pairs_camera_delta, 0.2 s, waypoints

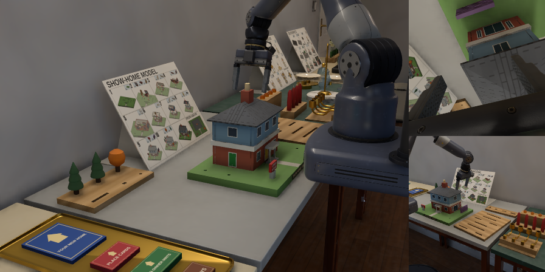R 147 -158 1467, -13 99 4, 87 14 -47, 92. Base. Camera 509, -1 -95 -30

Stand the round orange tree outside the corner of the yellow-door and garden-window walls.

position x=-51 y=-1 z=-32 rotation rx=+1.0 ry=+2.4 rz=-0.8 grip=-17 | base forward=+0 left=+0 turn_left=+0.0
